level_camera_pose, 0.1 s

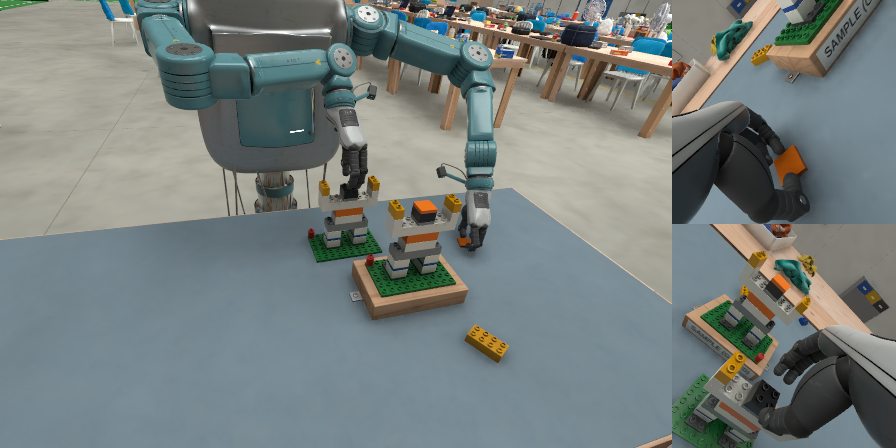R 49 338 659, 0 100 -1, 26 -1 -97, 40, tips 14 19 124, 24 74 125, 6 74 125. L 355 524 685, 0 100 0, -1 0 100, 16, tips 18 -25 107, 18 -67 108, 6 -44 73. Base. Camera 524, 3 57 82, 100 -6 0
R512585415500600499526499403040t500500500i500500500m500500500 L589631421500600500499500600016t500500500i500500500m500500500 B500500500

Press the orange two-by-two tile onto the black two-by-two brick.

R512584415500600499525499403040t500499500 L589631421500600500499500600000t501487496i502512495m500500497
